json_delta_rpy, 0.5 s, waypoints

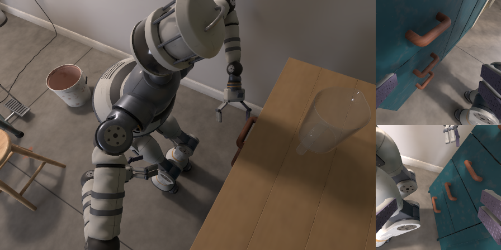R 68 -156 313, 46 78 -43, 84 -22 49, 120. L 277 198 286, 36 -68 -64, -80 -58 17, 120. Camera 438 -368 1220, -31 41 -86, 86 50 -6

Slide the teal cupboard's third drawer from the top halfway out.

{"right": {"position": {"x": 109.5, "y": 89.6, "z": -107.5}, "rotation": {"roll": -8.5, "pitch": -4.4, "yaw": 1.7}, "grip": 0.34}, "left": {"position": {"x": -64.7, "y": 8.8, "z": -71.2}, "rotation": {"roll": -0.2, "pitch": -11.5, "yaw": 2.4}}}
